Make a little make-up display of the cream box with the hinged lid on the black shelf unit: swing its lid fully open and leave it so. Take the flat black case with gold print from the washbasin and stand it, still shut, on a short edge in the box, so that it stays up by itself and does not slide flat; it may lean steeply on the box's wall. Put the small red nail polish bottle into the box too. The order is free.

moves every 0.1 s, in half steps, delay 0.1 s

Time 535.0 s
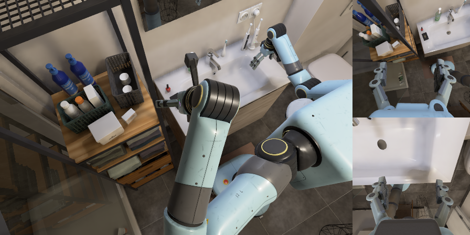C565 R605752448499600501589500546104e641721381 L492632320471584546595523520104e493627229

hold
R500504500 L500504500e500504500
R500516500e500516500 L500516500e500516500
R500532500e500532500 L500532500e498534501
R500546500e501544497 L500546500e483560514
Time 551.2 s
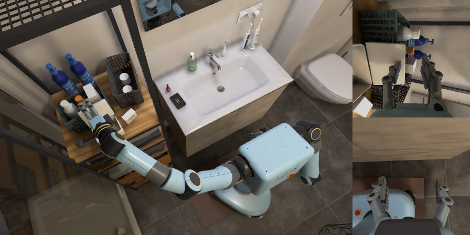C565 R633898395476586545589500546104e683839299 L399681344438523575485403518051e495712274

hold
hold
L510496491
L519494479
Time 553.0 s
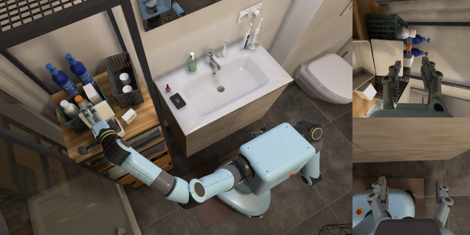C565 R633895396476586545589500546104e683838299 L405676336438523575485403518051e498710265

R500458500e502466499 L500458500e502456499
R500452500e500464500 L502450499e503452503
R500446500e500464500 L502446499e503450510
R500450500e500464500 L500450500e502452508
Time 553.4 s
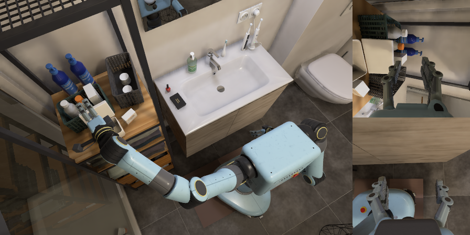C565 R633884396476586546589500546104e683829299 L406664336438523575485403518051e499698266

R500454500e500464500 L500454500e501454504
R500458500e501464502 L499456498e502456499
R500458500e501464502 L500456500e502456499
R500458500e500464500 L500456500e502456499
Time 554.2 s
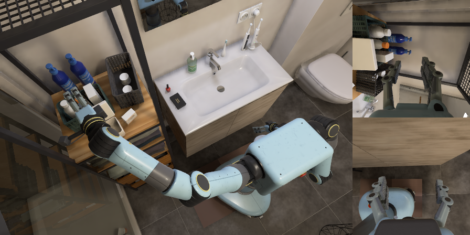C565 R633865396476586546589500546104e683813299 L406646336438523575485403518051e500679267

R500458500e500462500 L500458500e502458499
R500458500e500462500 L500458500e500458500
R500458500e500462500 L500458500e501458497
R500458500e500462500 L500456500e501456502
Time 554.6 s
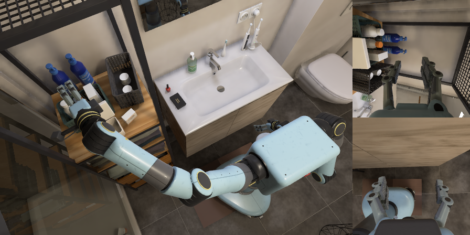C565 R633857396476586546589500546104e683805299 L406637336438523575485403518051e500670267

R500458500e501462502 L500458500e501458502
R500460500e501462502 L501460502e500458500
R502460499e500462500 L499462503e499460498
R502458499e500460500 L498458501e501458502
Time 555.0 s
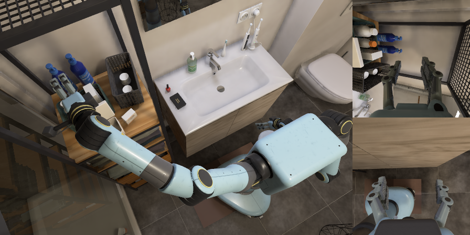C565 R633848396476586546589500546104e683797299 L405628336438523575485403518051e500661268

R500460500e500460500 L500458500e499458498
R500458500e500460500 L500458500e501456497
R499456498e500460500 L500458500e500458500
R499456498e500460500 L500458500e501458502
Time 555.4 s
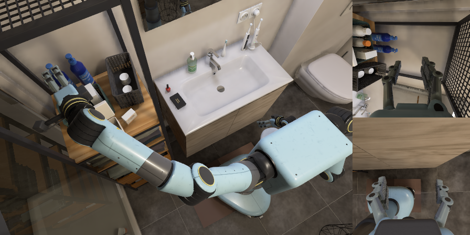C565 R633840396476586546589500546104e683791299 L405621336438523575485403518051e501654268

R500460500e501462502 L500458500e501458502
R502462499e501462502 L500460500e500458500
R502460499e501462502 L501460502e501458502
R500458500e498462501 L501460502e501460502
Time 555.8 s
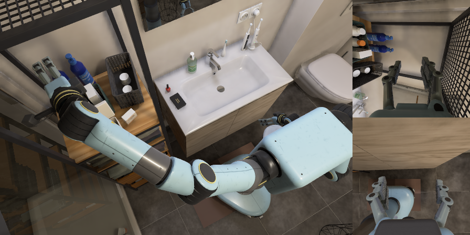C565 R633831396476586545589500546104e683782299 L405612336438523575485403518051e501645268

R500460500e499462503 L500460500e501460502
R500462500e499462503 L500460500e500460500
R500462500e501462502 L500460500e500460500
R500462500e499462503 L501462502e499460498
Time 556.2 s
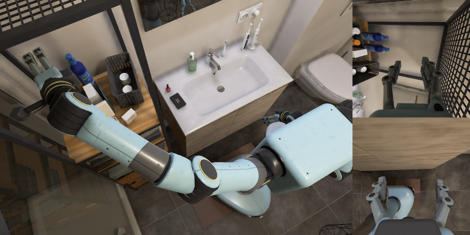C565 R633822396476586545589500546104e683772299 L405603337438523575485403518051e501635268

R500466500e499462503 L501468502e500462494
R501472497499500498500e499462503 L500474500e500464485
R501482497e501472502 L499482498e499474490
R500490500500500500500e501486502 L499490498e499486498
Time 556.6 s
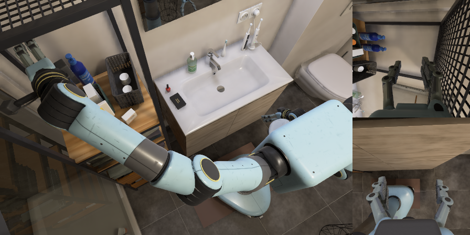C565 R633816395476586545589500546104e683766299 L405597337438523575485403518051e501629267

hold
hold
hold
hold
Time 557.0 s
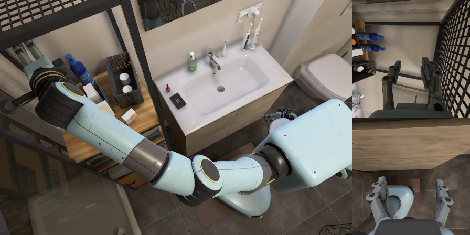C565 R633816396476586545589500546104e683764299 L405597337438523575485403518051e501627266

hold
L514502498503504495500
L531504492503510489500
L553508483505516482500
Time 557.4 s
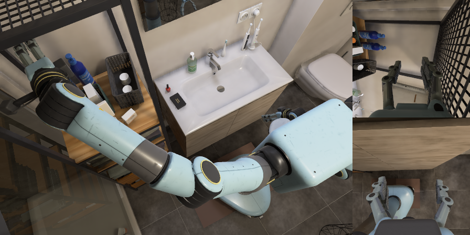C565 R633816396476586545589500546104e683764299 L408597336442525577482403518051e501627264

L569512480507520477500
L582514480508522472500
L586518481507524470500
L591520483505528471500
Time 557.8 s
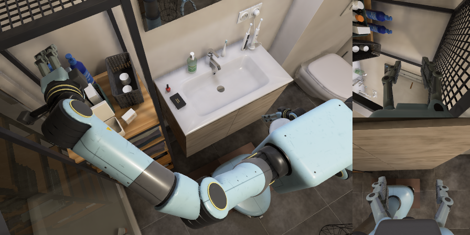C565 R633816395476586545589500546104e683764299 L424600332459529586467407516051e504630252

L595522482504530473500
L598522483505530475500
L598524485503532476500
L599526489501532477500
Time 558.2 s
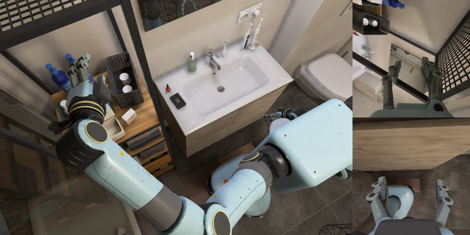C565 R633816396476586545589500546104e683764299 L442604329480531593457412520051e505635242

L600526491501534477500
L601526493501536479500
L597528494502536480503
L594528499503536482500
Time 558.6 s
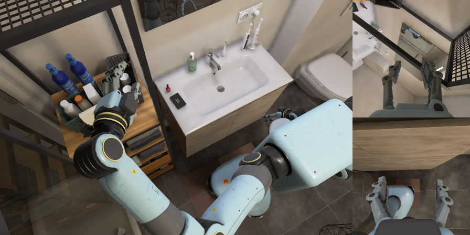C565 R633816396476586545589500546104e683764299 L465610326510531595449420531054e503646233

L594528503503536484500
L591526509505538484500
L588524512506538486504
L583522515508536485500
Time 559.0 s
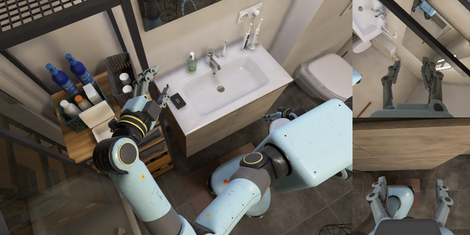C565 R633816395476586545589500546104e683764299 L484616328537525590450424542058e497656231

L580520520510536484500
L575518524512534484500
L569514526513532483504
L564510528517530480500
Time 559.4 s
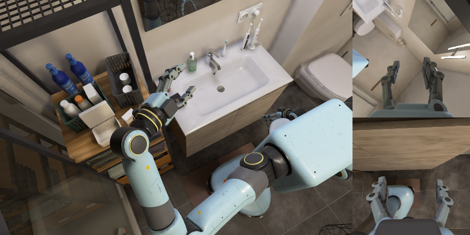C565 R633816396476586545589500546104e683764299 L498619332557514581452426547060e492664233

L558506530518528477500
L550504532517526476500
L545500534519522473504
L536498535518518471500e458574560
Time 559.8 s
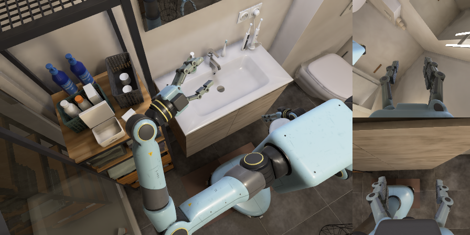C565 R633816395476586545589500546104e683764299 L511621339573492568449428547066e481679242

L529496537517516469500e469560548
L519498540518512465500e486528523
L513500542516506463503
L503502543513500462500
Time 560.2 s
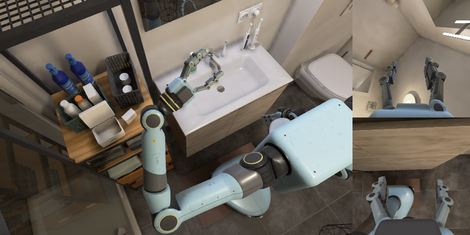C565 R633816395476586545589500546104e683765299 L516620346574466558436436544069e477689250

L494504548511498461500
L485510551509494462500
L481514552507490462504
L475522552502486461500
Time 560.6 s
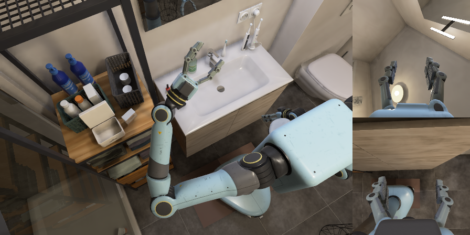C565 R633816396476586545589500546104e683765299 L514622357559444557420453537073e474704262

L471530553498484463500
L467538555495482464500
L465542555491482467503
L472538543490484476500
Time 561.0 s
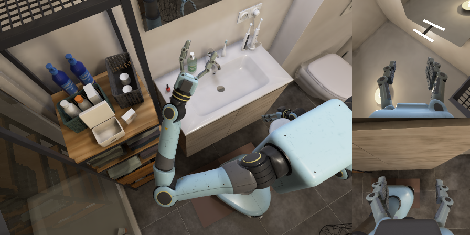C565 R633816396476586545589500546104e683765299 L508628366539433563408474529075e475716268

L480530530491488484500
L485526524492490488500
L486528523492490488500
L483534526489488487500
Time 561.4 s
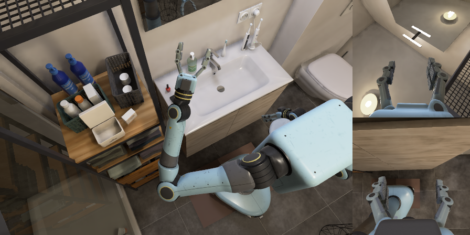C565 R633816395476586545589500546104e683765299 L504636374524434571403489522076e478726274

L475550533486484482503e519538513
L469566541480480477500e527550519
L470576543476478478500e534554521
L472586545472478479500
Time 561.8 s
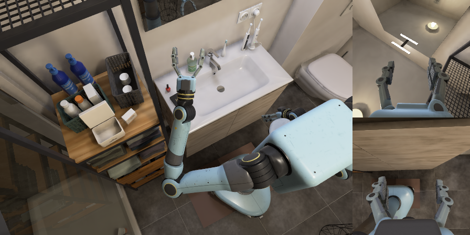C565 R633816395476586545589500546104e683764299 L498649382504441581401505508079e484737279

L473588540471480482500
L476592537470480485503
L479596534466482486500
L483596531464484486500
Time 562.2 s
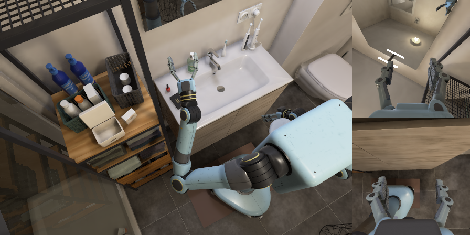C565 R633816396476586545589500546104e683764299 L493668390485461591402517491082e492748284

L485598526465484488500
L486600521465486488503
L489602518463488489500
L490602516461488489500
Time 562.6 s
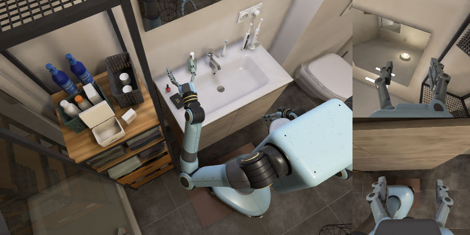C565 R633816396476586545589500546104e683764299 L490690395473487595405521476085e502757288

L494602514462490491500
L495600512462492491500
L495600510461492489500
L496600508461494489500
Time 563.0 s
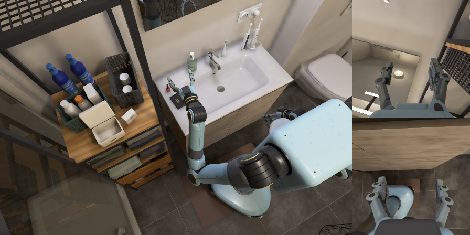C565 R633816396476586545589500546104e683764299 L489711398467515593408519465085e512764293

L499598504461496489500
L501598504461496489500
L501596504461496489500
L503594503461496489500
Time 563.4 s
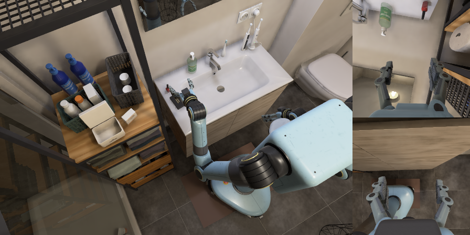C565 R633816395476586545589500546104e683764299 L488730399466539586410515458085e518767297

L504592501461496489500
L504590501460498488500
L504586501460498488500
L505584503462496487500
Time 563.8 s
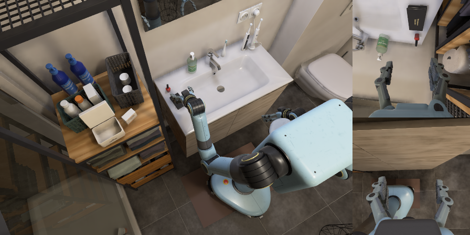C565 R633816396476586545589500546104e683764299 L489749399469564570412510453085e527768305

L507582502462496487500
L507578502463496489500
L505568503465494490500
L503556501470496491500
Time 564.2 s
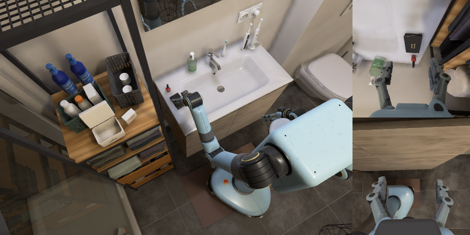C565 R633816396476586545589500546104e683764299 L490768400475585547415503448085e534767316

L503538501479496494500
L502522499487498498500
L502508499
hold
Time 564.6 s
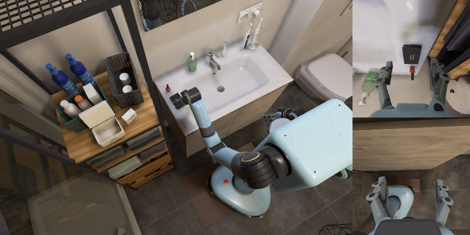C565 R633816396476586545589500546104e683764299 L491774400477590537415500447085e535766319

hold
L496516506
L491532511500500500497
L487546517
L485550518
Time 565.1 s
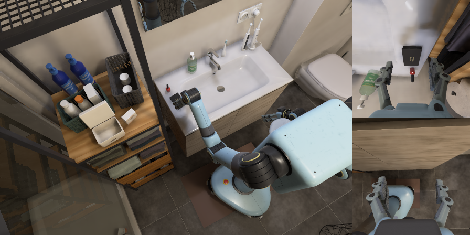C565 R633816396476586545589500546104e683764299 L489778402477590537415500447082e535766319

L490546514
L494536508
L497528505
L499524503
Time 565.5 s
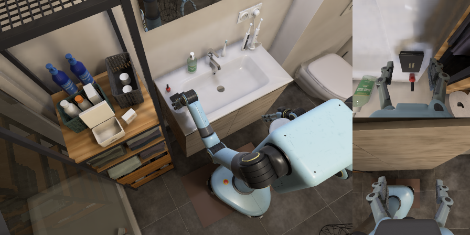C565 R633816396476586545589500546104e683764299 L487787405477590537415500447082e535766318

L498520501
L500516500
L500510500
hold
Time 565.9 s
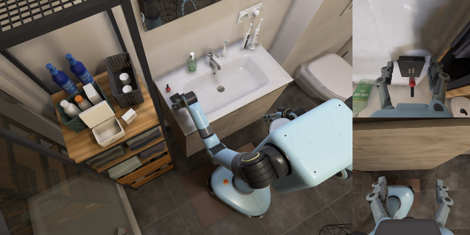C565 R633816396476586545589500546104e683764299 L487791405476590537415500447082e535767317

hold
L500500500500500500460
L500500500500500500460
L501500502501500497460
